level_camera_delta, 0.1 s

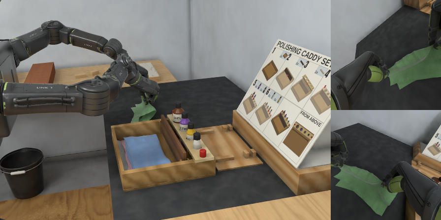R -92 504 1304, -9 94 33, 97 1 24, 0, tips 15 39 125, 16 53 126, 6 45 63, -10 43 56, -22 42 50. L -135 506 1461, 0 100 -5, -97 -1 -25, 0, tips 16 -47 122, 16 -62 124, 7 -45 63, -10 -43 56, -22 -42 51. Base. Camera 591, -2 39 92, 100 5 0

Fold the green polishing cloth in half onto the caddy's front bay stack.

R516513504500500500500t501514495i502487495m500500500r500500500l501500500 L517514503500500500500t500495498i501506498m500500500r500500500l500500500 B500500500
